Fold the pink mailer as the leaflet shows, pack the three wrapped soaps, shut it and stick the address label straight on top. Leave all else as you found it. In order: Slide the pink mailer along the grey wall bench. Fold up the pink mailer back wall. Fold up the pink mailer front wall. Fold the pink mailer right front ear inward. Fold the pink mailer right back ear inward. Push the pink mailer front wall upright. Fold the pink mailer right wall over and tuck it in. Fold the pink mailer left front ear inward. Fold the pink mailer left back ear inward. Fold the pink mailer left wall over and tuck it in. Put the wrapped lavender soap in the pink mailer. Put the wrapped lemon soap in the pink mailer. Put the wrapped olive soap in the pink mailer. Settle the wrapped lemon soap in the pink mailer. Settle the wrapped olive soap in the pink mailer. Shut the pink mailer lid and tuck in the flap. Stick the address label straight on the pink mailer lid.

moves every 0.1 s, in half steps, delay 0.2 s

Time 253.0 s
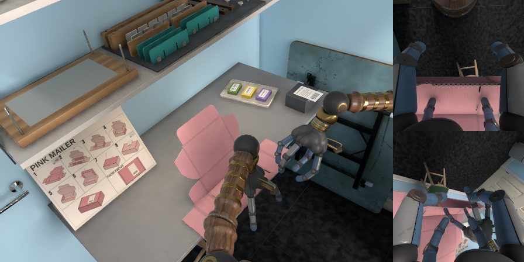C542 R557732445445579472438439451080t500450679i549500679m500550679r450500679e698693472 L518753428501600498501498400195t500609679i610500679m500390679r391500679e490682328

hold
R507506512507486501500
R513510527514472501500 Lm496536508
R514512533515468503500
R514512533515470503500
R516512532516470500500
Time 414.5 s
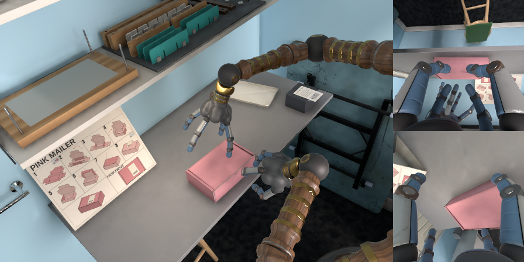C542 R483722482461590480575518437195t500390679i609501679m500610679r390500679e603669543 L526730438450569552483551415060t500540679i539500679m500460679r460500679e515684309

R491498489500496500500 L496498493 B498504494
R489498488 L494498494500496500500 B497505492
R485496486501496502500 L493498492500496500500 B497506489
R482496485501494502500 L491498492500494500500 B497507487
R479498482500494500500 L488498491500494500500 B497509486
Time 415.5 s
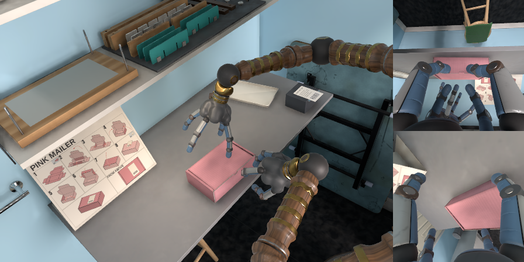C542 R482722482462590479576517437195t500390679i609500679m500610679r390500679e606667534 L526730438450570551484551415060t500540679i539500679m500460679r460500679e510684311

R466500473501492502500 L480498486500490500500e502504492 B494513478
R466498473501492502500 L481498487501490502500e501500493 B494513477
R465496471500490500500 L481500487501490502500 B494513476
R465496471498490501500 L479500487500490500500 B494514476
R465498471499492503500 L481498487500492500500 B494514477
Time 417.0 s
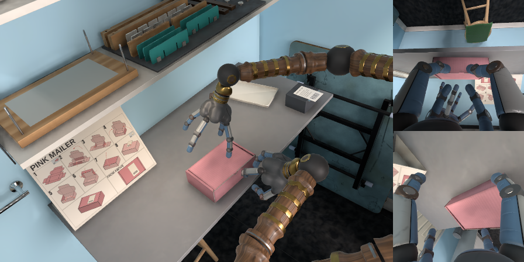C542 R482722482461590479575518436195t500390679i609500679m500610679r390500679e614664507 L526730437450570552484551415060t500540679i539500679m500460679r460500679e498687319

R485498486500496500500 L492498493500496500500e497494499 B497506489
R487498489 L493498495500496500500 B498505491
R493498495501498502500 L496498497 B498504493
R497498495 L498500497500498500500 B499503495
R499498494500498500500
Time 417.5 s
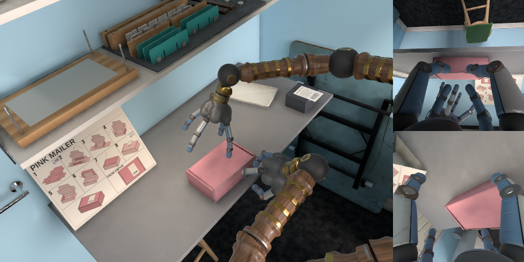C542 R483722482461590480575518436195t500390679i609500679m500610679r390500679e615663502 L526730438450570552483551416060t500540679i539500679m500460679r460500679e496686320

L502498499
hold
hold
hold
hold
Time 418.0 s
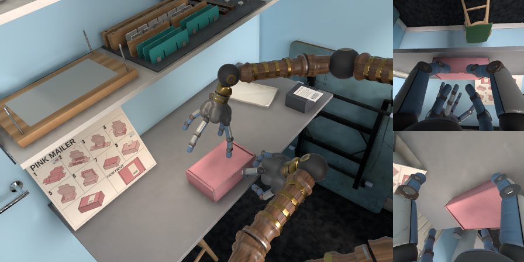C542 R483722482461590479575518437195t500390679i609500679m500610679r390500679e614663502 L526730438450570552484551415060t500540679i539500679m500460679r460500679e496686320

hold
Re494484501
Re494466506
Re492456507
Re491456505
hold
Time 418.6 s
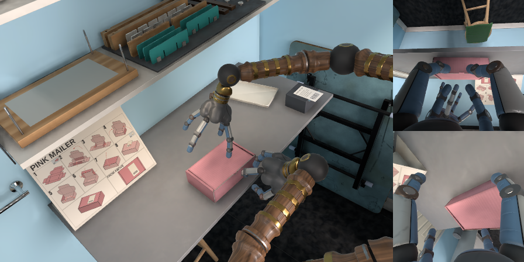C542 R482722482461590479575518437195t500390679i609500679m500610679r390500679e614657503 L526730438450570552484551416060t500540679i539500679m500460679r460500679e496686320

Re492488498
hold
hold
hold
R511490503495514496500t500505500i494500500m500494500r506500500 L467482486494500494500t500504500i504500500m500496500r496500500
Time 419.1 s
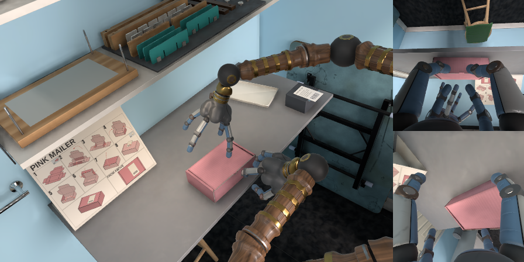C542 R483722482461590479575518437195t500390679i609500679m500610679r390500679e614652504 L526730438450570552484551416060t500540679i539500679m500460679r460500679e496686321

R521482509492530493500t500511500i489500500m500488500r512500500 L431466475487502489500
R524478510491536492500t500511499i489500499m500489499 L415460467485502486500e474440437
R526480510491534492500t500508499i489500499m500490499r510500499 L415460467485502486500e477440442
R529484511489534492500t500506500i488500500m500489500r510500499 L415464467487498485500i501500500e484450447
R536490514489534492500t500505500i487500500m500488500r510500499 L416472469488494484500e490462453
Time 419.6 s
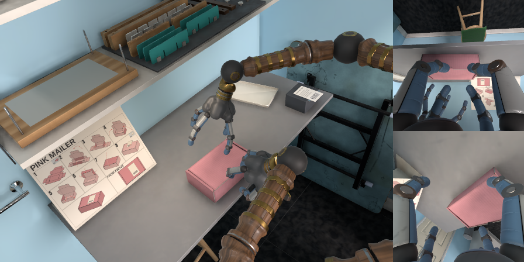C542 R487718484462591483558509419173t500403679i595500679m500596679r403500679e618649507 L509723431458579544487543411068t500543679i543500679m500456679r457500679e491675308

R543494519490534494500t500506500i487500500m500488500r511500500 L415484467491488484500e495474459
R551498522490534494500t500507500i487500500m500488500r512500500 L412492467493484483500e498484464
R555502524490534494500t500508500i487500500m500488500r513500500 L412496467495482482500e501492469
R558504525490534494500t500509500i487500500m500488500r512500500 L412496467495482482500e501490477
R558504525490534494500t500509500i488500500m500488500r512500500 L411496465493480483500e498488485
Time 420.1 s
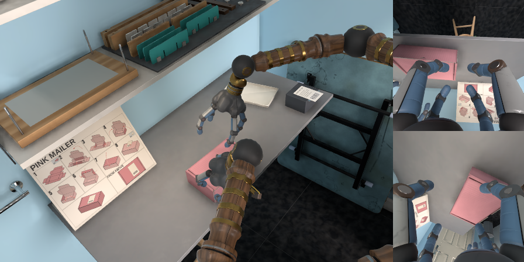C542 R499717490462591486529498404144t500414679i575500679m500578679r422500679e630648512 L485719422468588534504537407068t500543679i544500679m500456679r457500679e489668297

R558504525490534494500t500509500i488500500m500488500r512500500 L413498464493480483500e498488492
R558504525490534494500t500510500i488500500m500488500r512500500 L413498464495480482500e497488495
R558504525490534494500t500510500i488500500m500488500r512500500 L418496468496482484500
R557504523490534494500t500511500i488500500m500488500r512500500 L450496480497490490500
R557504523490534494500t500512500i488500500m500488500r512500500e542500509
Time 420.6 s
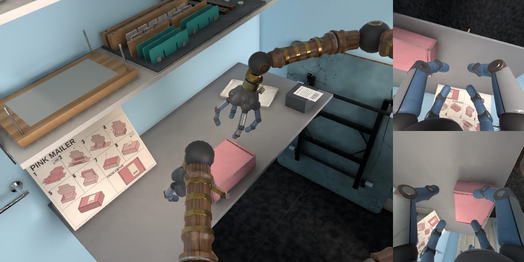C542 R514719497462592491495488401110t500429679i557500679m500559679r440500679e645649517 L461719413478595524526529408068t500543679i544500679m500456679r456500679e489665293

R558504525490536494500t500512500i495500500m500488500r512500500e539494508
R559502527490536494500t500512500i495500500m500495500r505500500e542502506
R558502525491534496500t500513500m500495500r505500500e541506504
R555504524492534493500t500505500i499500500m500498500r501500500 L502500499
R554504522490534494500t500503498i493500498m500492498r509500498
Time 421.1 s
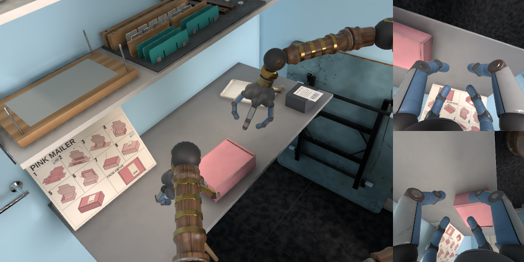C542 R529720504463593495462480410077t500449679i545500679m500546679r453500679e659649519 L459719412479595523528528408068t500543679i544500679m500456679r456500679e489665293

R553502521491534496500t500503500i499500500m500499500r502500500
R551502522492536498500t500503500i498500500m500498500r502500500
R550500520492536498500t500507499i493500498m500493498r506500498e541504500
R549500518490536499500t500501500i501500500m500502500r498500500e538502499
R547500517491534500500t500501501i503500501m500504501r497500501
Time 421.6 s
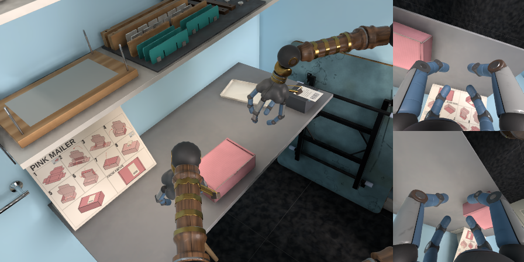C542 R544721511465594499433474430065t500455678i541500678m500540678r459500678e673650519 L459719412479595523528528408068t500543679i544500679m500456679r456500679e489665293

R547500517493534499500
R548500516492536498500
R548500519492536498500
R548500519493536499500e538504495
R548498516491536500500e536502494
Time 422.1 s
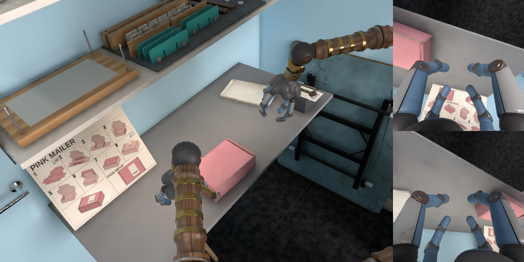C542 R556721516466594503414470459068t500456679i543500679m500544679r457500679e685652518 L459719412479595523528528408068t500543679i544500679m500456679r456500679e489665293

R548498516490534499500
R547500517492534498500
R547500517493536499500
R547500517493536499500
R547500517491536500500
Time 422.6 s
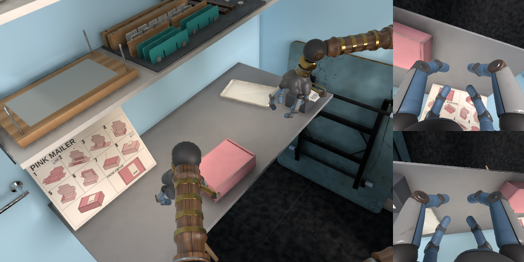C542 R569722521467594507406468493068t500456679i543500679m500544679r457500679e697654515 L459719412479595523528528408068t500543679i544500679m500456679r456500679e489665293

R545500518491536500500e534504490
R546500520491536500500
R545500518494536501500
R542502518495536503500
R540502519493536504500
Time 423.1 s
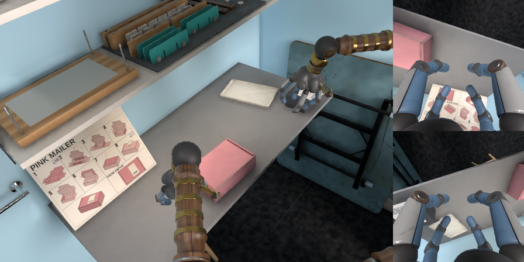C542 R582722527469595510410468528068t500456679i543500679m500544679r457500679e708656512 L459719412479595523528528408068t500543679i544500679m500456679r456500679e489665293

R540500519493534504500
R543500519493534504500e526510485
R543502519493536504500e526508485
R542502518493536504500
R542502518493536504500
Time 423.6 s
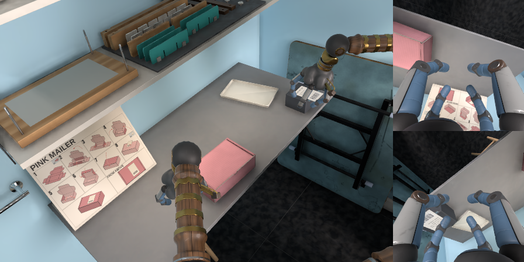C542 R593723533470594514426467559068t500456679i543500679m500544679r457500679e718660507 L459719412479595523528528408068t500543679i544500679m500456679r456500679e489665293

R540502519495536503500
R540502519495536503500
R542502518493536504500
R540500519493536504500e518506487
R537500521493536504500
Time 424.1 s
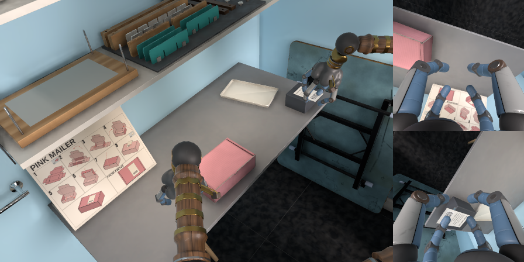C542 R604724539472594518452470582068t500456679i543500679m500544679r457500679e726665501 L459719412479595523528528408068t500543679i544500679m500456679r456500679e489665293

R533504525495536503500
R523506533496536505500
R514508538494536506500
R511508540494536506500
R510508538496532505500
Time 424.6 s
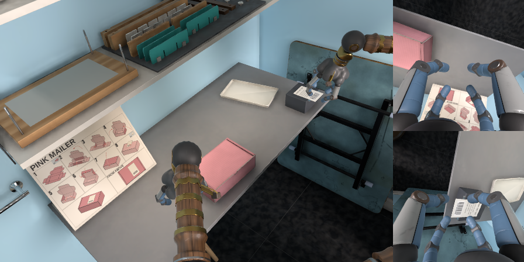C542 R612726548474594522484474595068t500456679i543500679m500544679r457500679e728669498 L459719412479595523528528408068t500543679i544500679m500456679r456500679e489665293

R506504522497520504500e489506504
Re496496505
hold
R501496497
hold
